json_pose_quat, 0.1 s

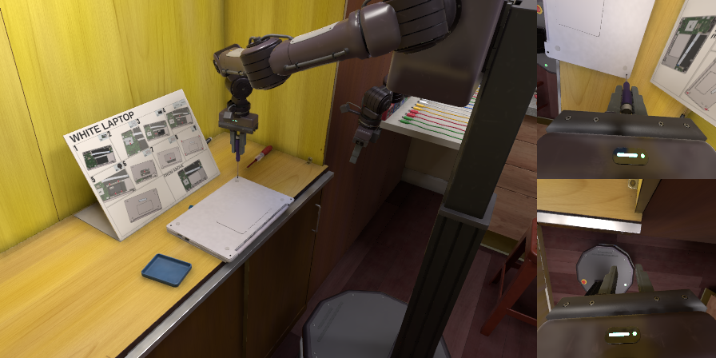R 255 -182 842, 17 3 -99, 16 -99 0, 32. L 547 74 885, 0 0 -100, 98 18 0, 15. Base. Camera -104 1006 1501, 42 -73 -54, -85 -53 5
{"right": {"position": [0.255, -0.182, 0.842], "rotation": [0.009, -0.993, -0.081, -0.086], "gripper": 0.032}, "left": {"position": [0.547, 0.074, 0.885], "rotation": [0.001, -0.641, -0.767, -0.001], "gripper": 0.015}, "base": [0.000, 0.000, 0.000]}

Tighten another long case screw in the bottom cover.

{"right": {"position": [0.254, -0.182, 0.842], "rotation": [0.008, -0.993, -0.081, -0.086]}, "left": {"position": [0.548, 0.074, 0.885], "rotation": [0.001, -0.460, -0.888, 0.000], "gripper": 0.000}}
